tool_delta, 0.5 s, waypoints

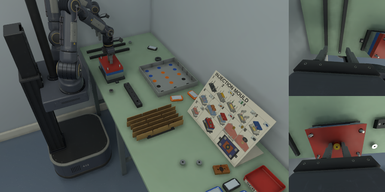R -238 949 1411, 0 100 0, 41 0 -91, 30. L -347 901 1660, 0 100 0, 41 0 -91, 60. Base. Camera 1058, 0 67 74, 100 0 0

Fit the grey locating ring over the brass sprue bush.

R500502484500500500506 L515509501500503500512 B500500500
